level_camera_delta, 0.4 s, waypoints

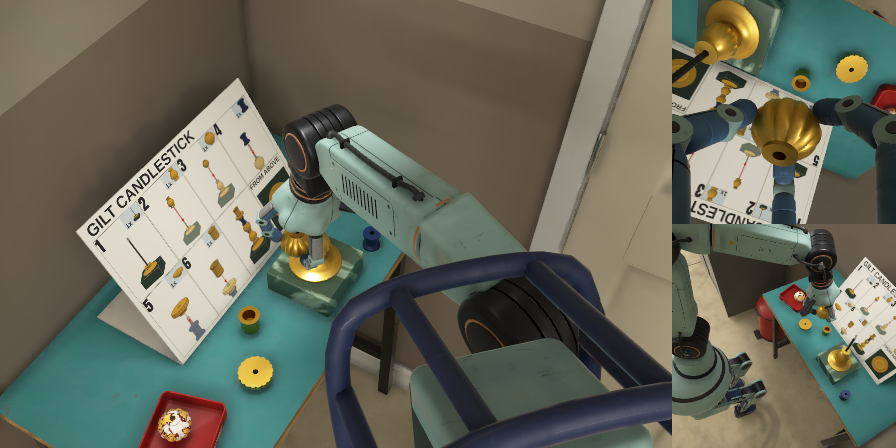R -57 875 717, -16 97 19, -60 6 -79, 46, tips 0 -31 146, 27 16 146, -27 15 146. Base. Camera 1144, 0 76 65, 100 0 0

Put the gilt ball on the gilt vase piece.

R512462583501505500485t500511496i487492495m514492495 B500500500
